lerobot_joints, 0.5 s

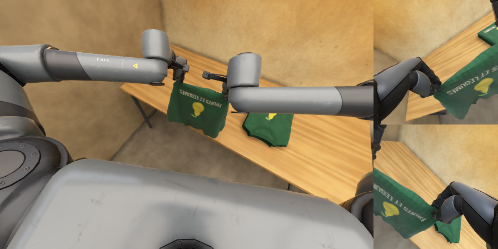R joints 74 66 -80 139 46 -88 106, 487 -93 395, 0 0 -100, 97 -23 0, 2, tips 13 35 124, 24 53 126, 6 55 126, -13 46 120. L joints 70 73 -77 131 49 -63 72, 540 107 395, 0 1 -100, -97 23 0, 0, tips 13 -39 123, 24 -50 125, 6 -53 125, -13 -47 121. Torso joints 858. Base. Head 9 62. Camera 114 10 793, 46 7 -88, 16 -99 0
{"right_j1.pos": 74.2, "right_j2.pos": 66.1, "right_j3.pos": -80.3, "right_j4.pos": 139.1, "right_j5.pos": 46.0, "right_j6.pos": -88.5, "right_j7.pos": 106.5, "right_grip.pos": 2, "right_thumb_x.pos": 13.4, "right_thumb_y.pos": 35.5, "right_thumb_z.pos": 123.5, "right_index_x.pos": 24.0, "right_index_y.pos": 52.9, "right_index_z.pos": 125.7, "right_middle_x.pos": 5.6, "right_middle_y.pos": 55.1, "right_middle_z.pos": 125.6, "right_ring_x.pos": -12.5, "right_ring_y.pos": 46.3, "right_ring_z.pos": 120.1, "left_j1.pos": 70.4, "left_j2.pos": 73.3, "left_j3.pos": -76.7, "left_j4.pos": 131.1, "left_j5.pos": 49.1, "left_j6.pos": -62.9, "left_j7.pos": 71.9, "left_grip.pos": 0, "left_thumb_x.pos": 13.5, "left_thumb_y.pos": -39.2, "left_thumb_z.pos": 123.3, "left_index_x.pos": 23.7, "left_index_y.pos": -49.6, "left_index_z.pos": 124.7, "left_middle_x.pos": 5.6, "left_middle_y.pos": -52.7, "left_middle_z.pos": 125.4, "left_ring_x.pos": -12.6, "left_ring_y.pos": -47.3, "left_ring_z.pos": 120.6, "t1.pos": 857.5, "forward.pos": 0.0, "left.pos": 0.0, "turn_left.pos": 0.0, "pan.pos": 8.9, "tilt.pos": 62.0}

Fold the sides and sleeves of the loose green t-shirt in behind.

{"right_j1.pos": 74.8, "right_j2.pos": 59.9, "right_j3.pos": -80.7, "right_j4.pos": 138.5, "right_j5.pos": 47.8, "right_j6.pos": -97.2, "right_j7.pos": 116.3, "right_grip.pos": 0, "right_thumb_x.pos": 22.6, "right_thumb_y.pos": 76.8, "right_thumb_z.pos": 101.8, "right_index_x.pos": 22.0, "right_index_y.pos": 25.0, "right_index_z.pos": 111.7, "right_middle_x.pos": 5.6, "right_middle_y.pos": 41.9, "right_middle_z.pos": 118.3, "right_ring_x.pos": -11.9, "right_ring_y.pos": 42.6, "right_ring_z.pos": 118.2, "left_j1.pos": 70.8, "left_j2.pos": 74.6, "left_j3.pos": -77.4, "left_j4.pos": 127.9, "left_j5.pos": 53.3, "left_j6.pos": -55.1, "left_j7.pos": 61.3, "left_grip.pos": 0, "left_thumb_x.pos": 22.4, "left_thumb_y.pos": -77.7, "left_thumb_z.pos": 101.4, "left_index_x.pos": 21.8, "left_index_y.pos": -24.9, "left_index_z.pos": 111.4, "left_middle_x.pos": 5.6, "left_middle_y.pos": -39.1, "left_middle_z.pos": 117.7, "left_ring_x.pos": -12.1, "left_ring_y.pos": -47.3, "left_ring_z.pos": 120.6, "t1.pos": 860.5, "forward.pos": -0.1, "left.pos": 0.0, "turn_left.pos": 0.0, "pan.pos": 8.9, "tilt.pos": 62.0}
